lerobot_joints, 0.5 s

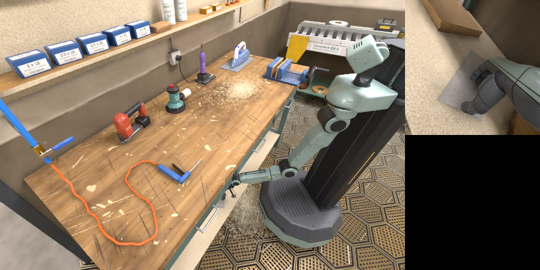R joints 13 11 61 -1 -35 1, 621 -108 220, 0 0 -100, 97 -24 0, 69, tips 19 11 148, 27 100 150, 5 98 150, -16 101 146. Torso joints 265. Camera 812 665 1593, -10 -73 -67, -99 16 -3
{"j1.pos": 13.2, "j2.pos": 11.0, "j3.pos": 61.3, "j4.pos": -0.8, "j5.pos": -35.0, "j6.pos": 1.1, "grip.pos": 60, "thumb_x.pos": 19.4, "thumb_y.pos": 11.1, "thumb_z.pos": 148.4, "index_x.pos": 27.2, "index_y.pos": 100.0, "index_z.pos": 150.0, "middle_x.pos": 5.3, "middle_y.pos": 98.4, "middle_z.pos": 149.6, "ring_x.pos": -15.9, "ring_y.pos": 101.0, "ring_z.pos": 145.5, "t1.pos": 265.1}

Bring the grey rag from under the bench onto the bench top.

{"j1.pos": 13.2, "j2.pos": 11.0, "j3.pos": 60.6, "j4.pos": -0.8, "j5.pos": -34.5, "j6.pos": 1.1, "grip.pos": 52, "thumb_x.pos": 19.3, "thumb_y.pos": 17.0, "thumb_z.pos": 148.3, "index_x.pos": 27.1, "index_y.pos": 94.9, "index_z.pos": 149.9, "middle_x.pos": 5.3, "middle_y.pos": 93.6, "middle_z.pos": 149.3, "ring_x.pos": -15.9, "ring_y.pos": 96.0, "ring_z.pos": 145.5, "t1.pos": 264.6}
